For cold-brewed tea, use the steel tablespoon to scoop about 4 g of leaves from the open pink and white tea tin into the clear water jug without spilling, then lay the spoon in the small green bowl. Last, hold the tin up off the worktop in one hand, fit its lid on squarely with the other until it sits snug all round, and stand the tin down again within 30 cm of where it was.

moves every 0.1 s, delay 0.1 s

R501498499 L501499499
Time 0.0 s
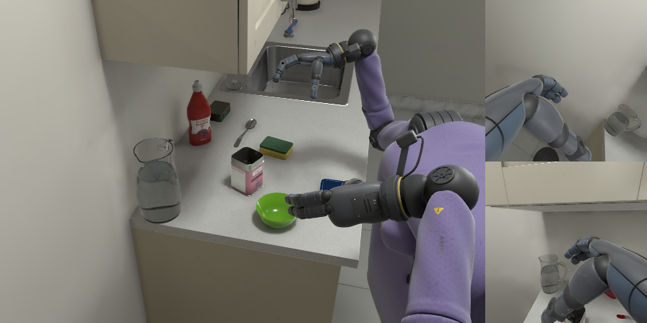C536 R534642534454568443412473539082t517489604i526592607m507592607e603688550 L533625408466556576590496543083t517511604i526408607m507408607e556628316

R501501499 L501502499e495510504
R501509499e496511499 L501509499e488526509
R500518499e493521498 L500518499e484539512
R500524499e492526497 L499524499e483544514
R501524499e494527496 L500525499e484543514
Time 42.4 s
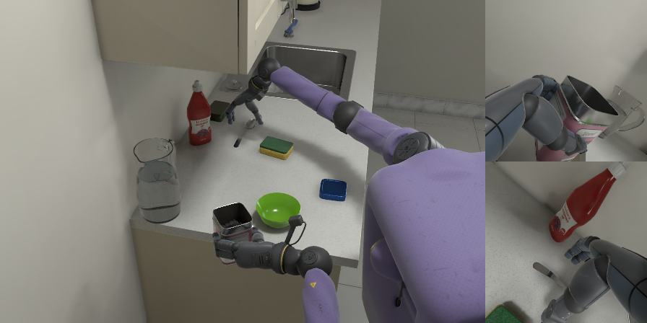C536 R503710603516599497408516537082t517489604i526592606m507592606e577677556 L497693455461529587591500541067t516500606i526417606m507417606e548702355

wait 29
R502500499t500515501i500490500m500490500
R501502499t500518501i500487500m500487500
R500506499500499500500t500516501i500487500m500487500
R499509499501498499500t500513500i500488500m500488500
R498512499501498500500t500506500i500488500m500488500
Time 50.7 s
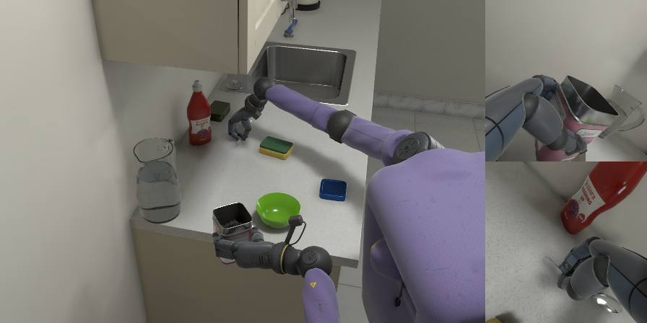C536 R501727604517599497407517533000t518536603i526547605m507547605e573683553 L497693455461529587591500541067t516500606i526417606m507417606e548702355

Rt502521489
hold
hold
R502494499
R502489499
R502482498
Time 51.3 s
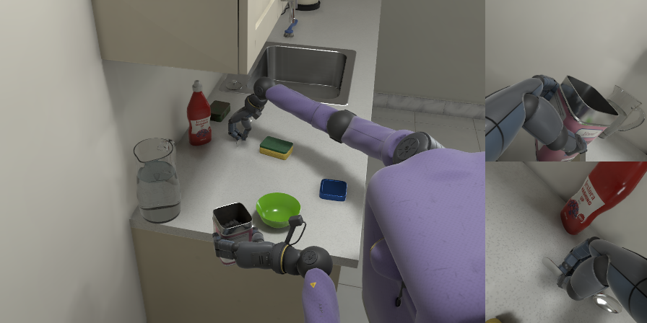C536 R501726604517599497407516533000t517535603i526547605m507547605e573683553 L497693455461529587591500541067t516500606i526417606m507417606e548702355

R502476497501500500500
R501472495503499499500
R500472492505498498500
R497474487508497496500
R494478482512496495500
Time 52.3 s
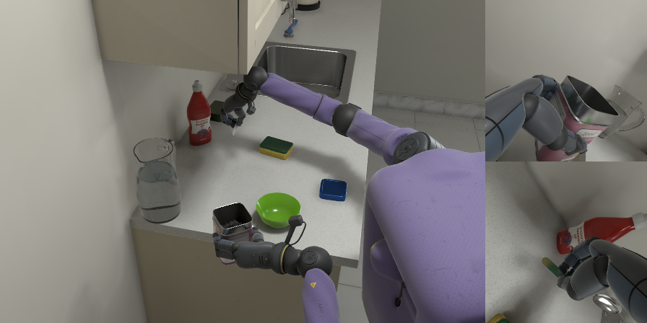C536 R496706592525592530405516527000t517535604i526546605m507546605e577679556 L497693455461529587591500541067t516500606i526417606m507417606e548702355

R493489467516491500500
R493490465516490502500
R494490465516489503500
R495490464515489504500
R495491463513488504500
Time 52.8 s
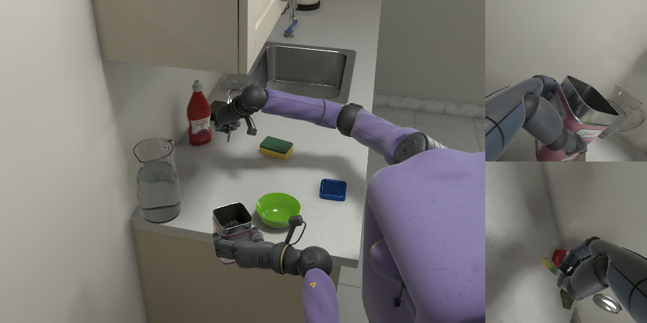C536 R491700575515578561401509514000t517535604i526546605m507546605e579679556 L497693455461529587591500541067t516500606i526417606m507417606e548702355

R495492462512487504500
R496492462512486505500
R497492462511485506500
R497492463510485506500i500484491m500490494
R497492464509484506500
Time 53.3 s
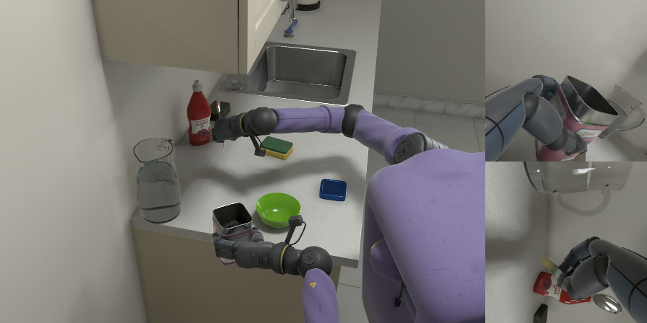C536 R487696554488561579401498487000t517535604i526546605m507546605e581681557 L497693455461529587591500541067t516500606i526417606m507417606e548702355

R498492464509484506500
R499491465508484506500
R498491466508484506500
R498491468508484506500
R498491468508483506500
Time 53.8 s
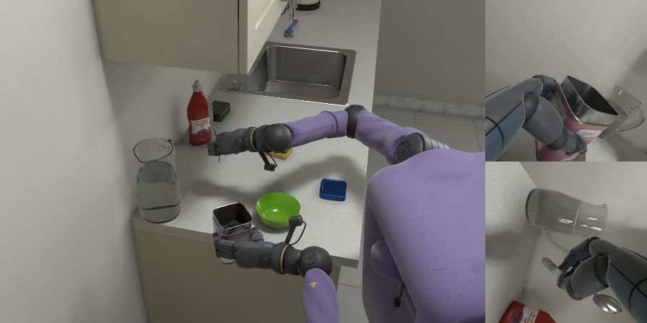C536 R485692537461547580409492460000t517535604i526546605m507546605e582681557 L497693455461529587591500541067t516500606i526417606m507417606e548702355

R498489469508483506500
R498488470508484506500
R498488472509484506500t502521490m500489493
R497488474509484507500e500497501
R497488475509484507500
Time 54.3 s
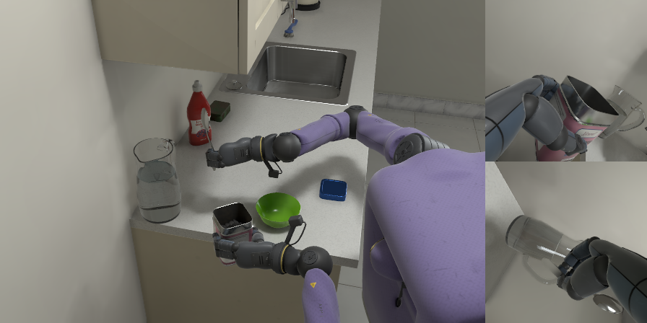C536 R482686521434529569426491433000t517535604i526546605m507546605e582681557 L497693455461529587591500541067t516500606i526417606m507417606e548702355

R497487476509484507500
R497488478510485507500 L502498498500500499500
R497487479510486507500 L502497498499500497500
R496487480510486507500 L501497497498501495500
R496486482511486508500 L502496496497501493500
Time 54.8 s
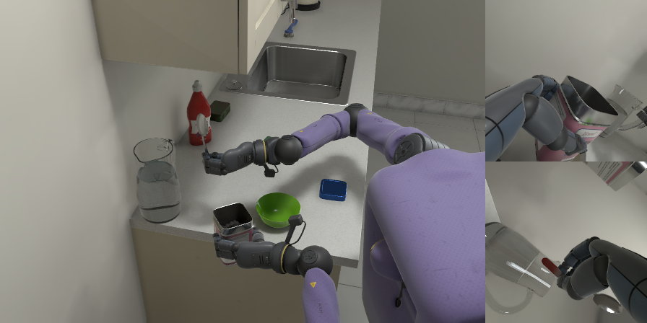C536 R479680508414508550449496414000t517535604i526546605m507546605e582680557 L497693454461531587591499541067t516500606i526417606m507417606e547702355

R496487483512487508500 L502495494495501492500
R497487484512487508500 L503494494495502490500
R497487485512487509500 L503495495495502489500
R496488487512488509500 L503495495495501490500e493485500
R496488488512488508500 L503494494495501490500
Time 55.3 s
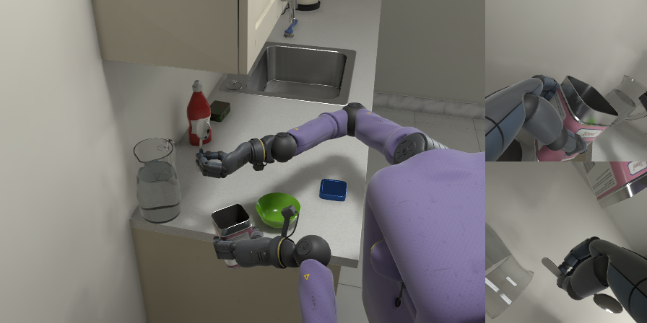C536 R476673499405486527472510405000t517535604i526546605m507546605e581679557 L498692452470543585591486539067t516500606i526417606m507417606e545696354

R497489488512489508500t502520490i500485492m500488492 L502494493495502489500
R497489489513489509500 L502495494495502489500
R496490490514489509500 L502495495495501489500
R497491491513490509500 L502494495495501490500
R497492491513490508500 L502495495495502490500
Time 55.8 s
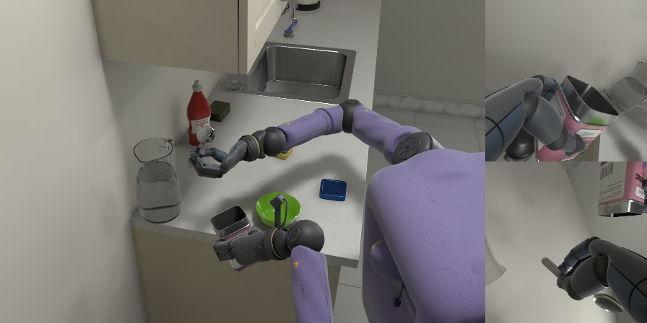C536 R473667491406466498490532406000t517535604i526546605m507546605e577675557 L499690449483557580587470539067t516500606i526417606m507417606e541688355

R497493492514490508500 L502495494495502489500
R497493493514490508500 L502494494495501489500
R497496493515490508500 L502495494495501489500
R496497493515491508500 L502495495495502490500
R496498492515491507500 L502496495495502490500
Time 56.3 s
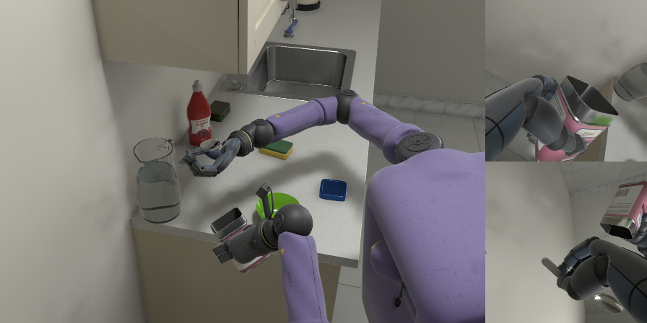C536 R471664487414456473500553415000t517535604i526546605m507546605e574668556 L500689447497566575582458540067t516500606i526417606m507417606e540684357

R496498492515491507500 L502495494495501490500e497486505
R496499493515491506500 L503495494495501489500e496481502
R495501494516491506500 L503495495495501489500e496478502
R495502494516491506500m500487491 L502496495495502489500e496477503
R494502494516492505500 L502495494495502490500e497478502
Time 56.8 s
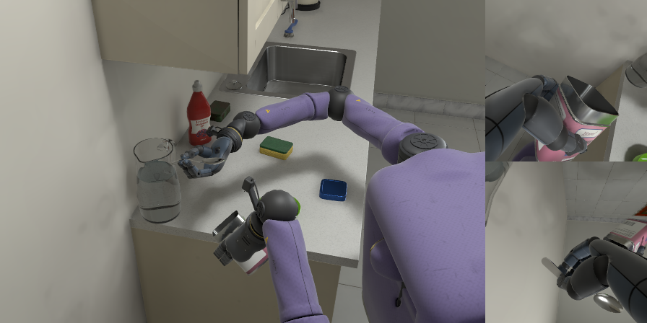C536 R468665483427458446505575434000t517535604i526546605m507546605e568664553 L501688445513571569573446542067t516500606i526417606m507417606e538676359

R493504493517493504500 L502496494496501491500e498482503
R493505493517493504500 L501496495496501492500e499485505
R493506494517493503500 L501497497497501494500e500488503
R492507494518493502500 L502497498498500496500
R490506493518494502500
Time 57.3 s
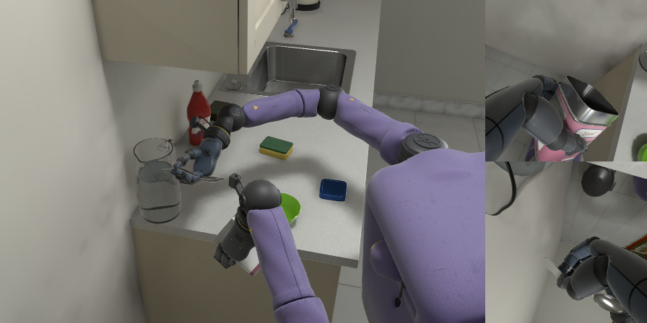C536 R464669480439473425506592462000t517535604i526546605m507546605e560661549 L502687443526573563565438545067t516500606i526417606m507417606e537666360

R490507491518495502500
R489508490518496501500
R489507490518497500500
R489506490517499500500
R491505491515499500500
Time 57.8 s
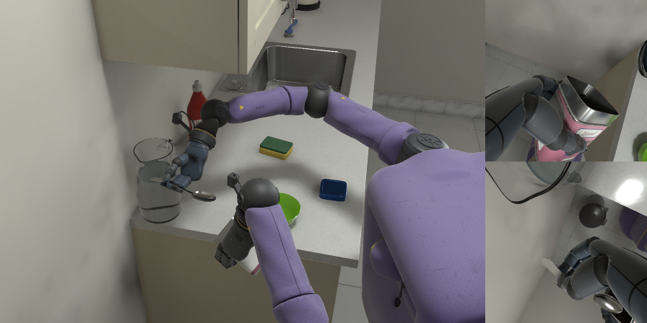C536 R457675475447502415505600499000t517535604i526546605m507546605e549653539 L502687442527573562564438546067t516500606i526417606m507417606e537666361

R494503493511499500500t501519491i500486493m500486491
R497501495507500500500
hold
hold
hold
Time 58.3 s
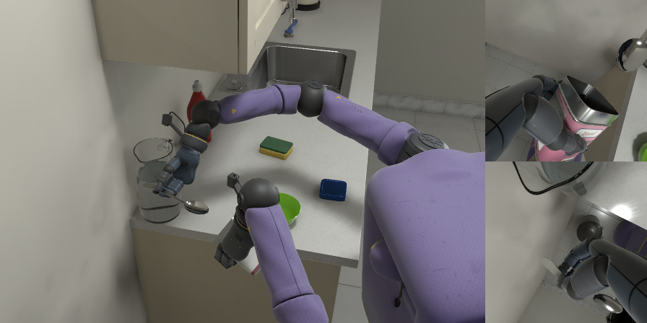C536 R454677473448514416505599513000t517535604i526546605m507546605e546651535 L502687442527573562564438546067t516500606i526417606m507417606e537666361

R504500496 L501498498500501500500e500495498
R508501493500501500500 Le500493497
R513503490500503501500 L501498498
R517504488500504501500 L502498499500501500500e500494499
R520506487500503501500m500486490 Le500494499
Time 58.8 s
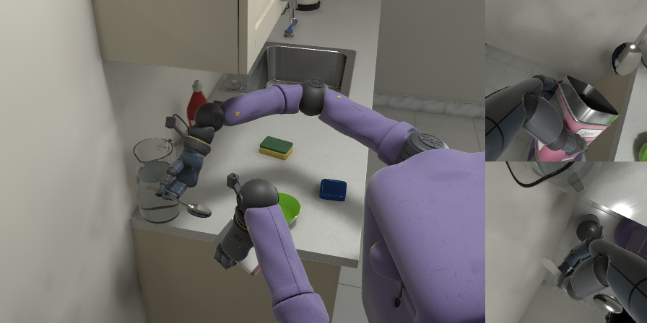C536 R457678471446513417505599513000t517535604i526546605m507546605e548651537 L502687442528573562564438545067t516500606i526417606m507417606e537664360

R520507487500502501500 L501498499
R520509487 L501499499
R520509487
R520508488
R518507489500500499500
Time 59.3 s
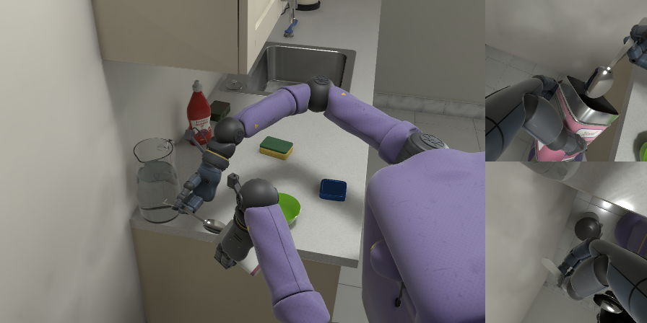C536 R467683464443512419504599512000t517535604i526546605m507546605e552650541 L502687442528574562565438545067t516500606i526417606m507417606e537662359

R515506491e501496501
R513505492500500499500e500496499
R512504492
R511503493500500499500
R510502494i500487494m500485489
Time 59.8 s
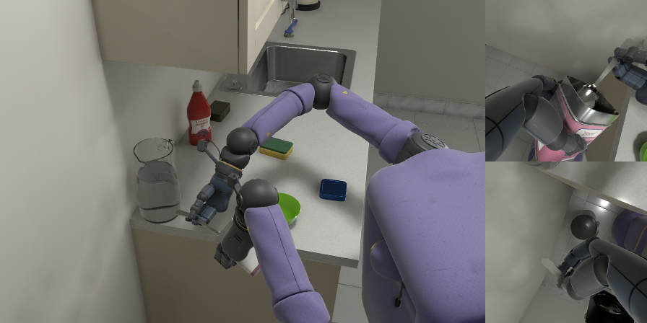C536 R474687460443513419505599512000t517535604i526546605m507546605e553649542 L502687442528574562564438545067t516500606i526417606m507417606e537662359

R510502494499500499500
R510502494
R509502495500500499500
R508501495
R508501495500500499500
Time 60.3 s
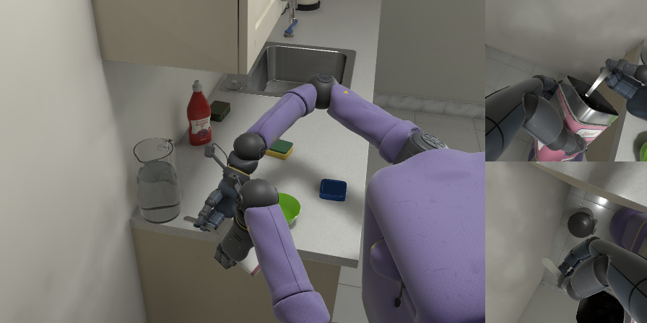C536 R479688457443513419507599511000t517534604i526546605m507546605e554649543 L502687442528574562564438545067t516500606i526417606m507417606e537662359

R508501495499500499500
R506501497499500498500
R502501499498499497500
R499500500498499496500
R495499502497500495500
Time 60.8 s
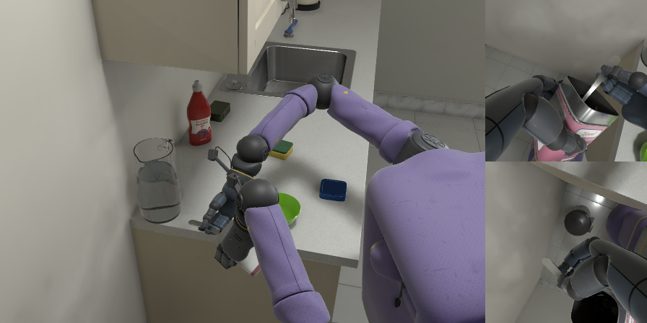C536 R481690456444513418510599509000t517534604i526546605m507546605e554650543 L502687442528574562564438545067t516500606i526417606m507417606e537662359

R493497504496500494500 L501498499500500501500
R492495505 L502498499501500503500
R493492504499500499500 L502498498503500505500
R494489503501500501500 L503499497505500507500
R495488502502500503500 L502499498506500509500
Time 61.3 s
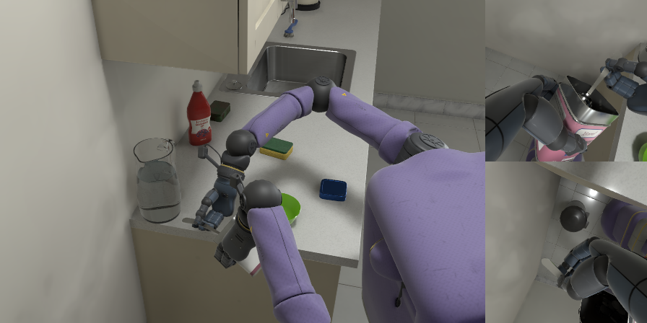C536 R477689459445514417518598505000t517534604i526546605m507546605e553652542 L502687442525573563567440543067t516500606i526417606m507417606e537663358

R496486502503500505500 L502499498506500511500
R497485502503500505500 L503498498506500512500
R499486501 L503499498507500512500
R500487500501500502500 L503499499508500513500
R501487499 L502499498508500513500
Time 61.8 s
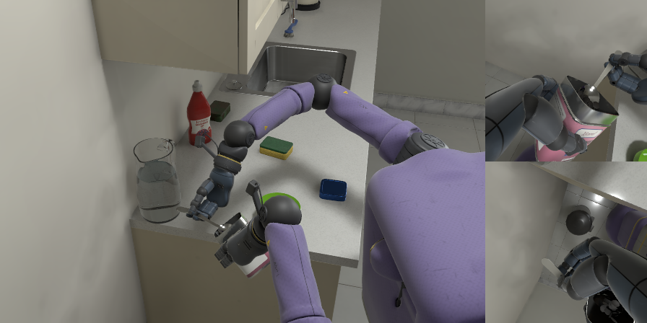C536 R474682460445514418512599509000t517534604i526546605m507546605e553649542 L502687442510569571578450537067t516500606i526417606m507417606e537668350

R502488498 L502499498508500513500
R503490498 L502499498508500513500
R504490498 L503500499508500513500e504512487
R505490497 L503499499508500513500
R506490496500500501500i500488495 L503499499508500513500e506521491
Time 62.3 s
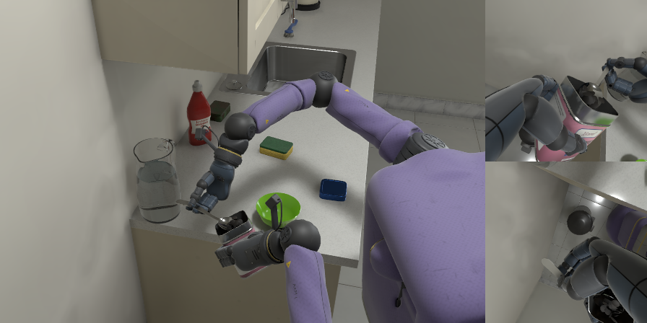C536 R475677460444514418511599509000t517534604i526546605m507546605e553648542 L502687442494559581589466531067t516500606i526417606m507417606e539675342

R506491496 L502499498508500513500
R507492496 L502500498508500514500
R508492496 L501500498508500514500
R508493495 L502500499508500513500
R508494495500500499500 L502499499507500513500
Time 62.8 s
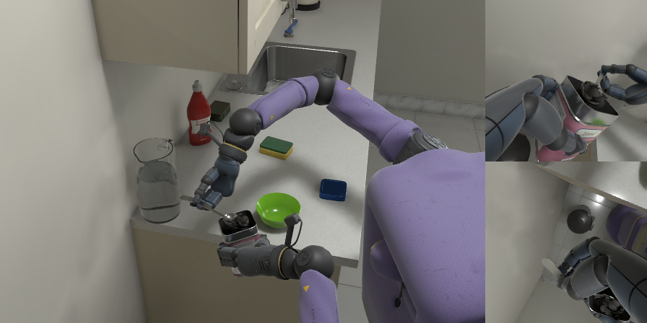C536 R477673458444513418510599509000t517534604i526546605m507546605e554646542 L502688442482543588595485527067t516500606i526417606m507417606e543686338

R508495495e500494498 L502499499507500512500
R507495495500500499500 L502499499505500509500
L502499499503500506500
R503498498 L501498499502500503500
R502498499
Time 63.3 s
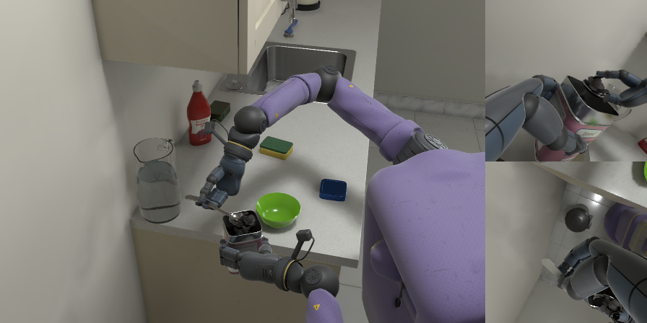C536 R480671456444514418511599509000t517534604i526546605m507546605e555644542 L502688442475530592596500526067t516500606i526417606m507417606e547695336

hold
hold
hold
hold
R502497500500501499500
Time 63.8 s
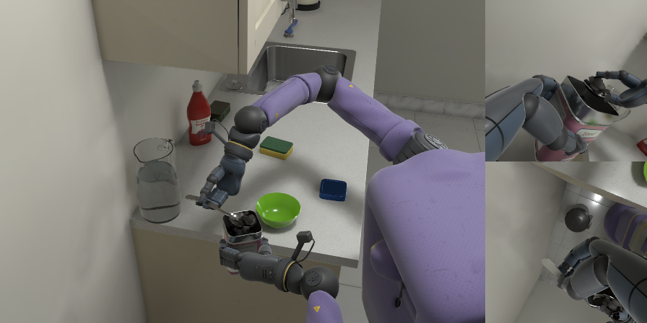C536 R480671456444514418511599509000t517534604i526546605m507546605e555644542 L502688442475529592596501526067t516500606i526417606m507417606e547695336

R503496501500502498500
R503495501501503498500
R503494502501504498500
R503494504501506498500
R503493508502508498500
